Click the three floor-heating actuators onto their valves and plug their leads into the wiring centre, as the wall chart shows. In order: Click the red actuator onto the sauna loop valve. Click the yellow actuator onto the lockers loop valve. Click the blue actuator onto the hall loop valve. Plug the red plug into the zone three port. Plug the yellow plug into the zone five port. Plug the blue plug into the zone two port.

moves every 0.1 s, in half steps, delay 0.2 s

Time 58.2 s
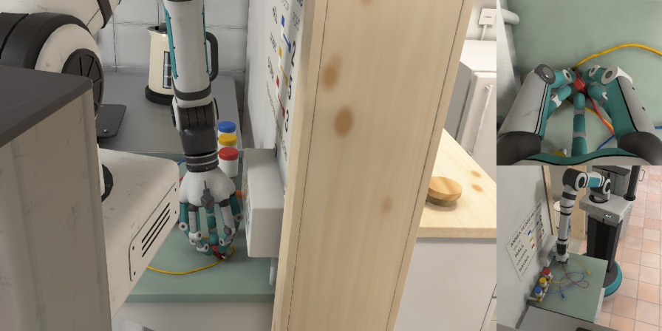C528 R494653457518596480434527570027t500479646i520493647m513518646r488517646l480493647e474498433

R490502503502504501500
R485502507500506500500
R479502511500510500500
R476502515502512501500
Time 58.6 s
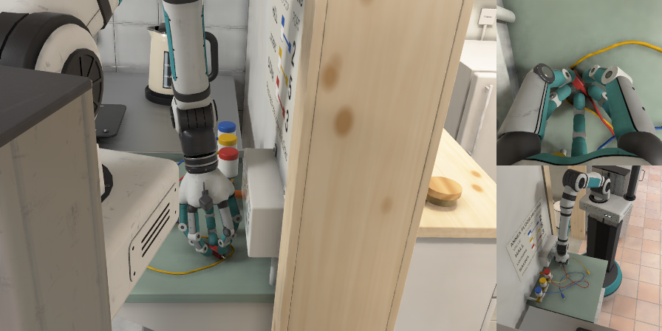C528 R493653458518596480435527571028t500477647i520493647m513518646r488517646l480493647e473498434

R473502516502512501500
R474502514502512501500t500504499
R479502511501510503500
R487502508499506502500t500505499
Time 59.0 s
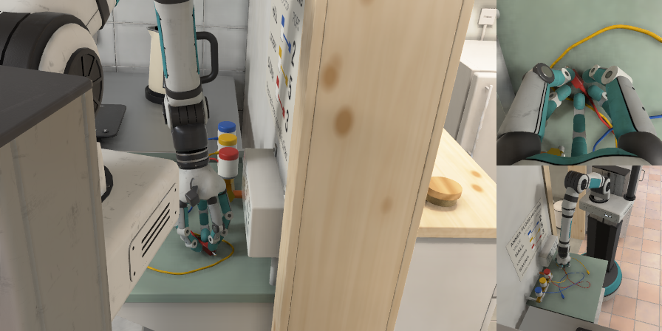C528 R488653461517596479441527576029t500476647i520493647m513518646r488517646l480493647e470499435

R492502504
R496502501502502501500t500505499
Rt500505498
hold
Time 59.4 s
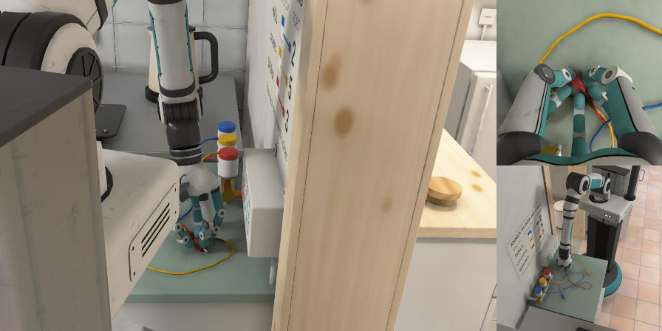C528 R485653463516596477444528578028t500477647i520493647m513518646r488517646l480493647e469500436

Rt500505498
R501502498t500505498
R503500497
R504500495502498501500
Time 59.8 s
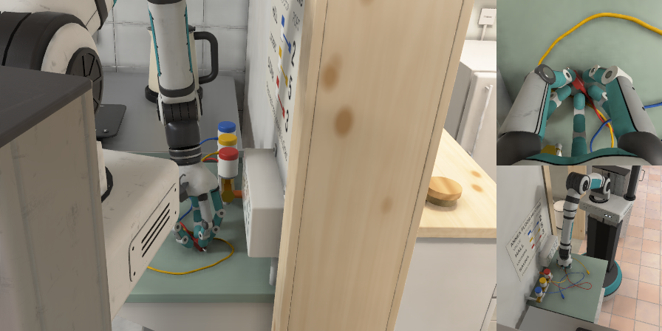C528 R485653462516596478445527579027t500478647i520493647m513518646r488517646l480493647e469500436

R505502493
R505502491t500502499
R505502491t500501500
R505502491t500499501
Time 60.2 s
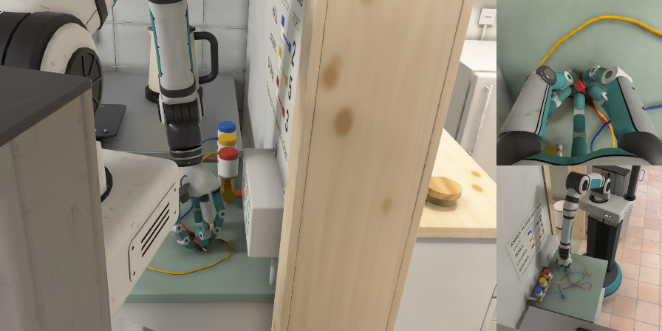C528 R486653462516596478444527578024t500483645i520493647m513518646r488517646l480493647e469500435

R505502491t500497502
R505504491t500495502
R505504493t500494503
R505504493t500493503
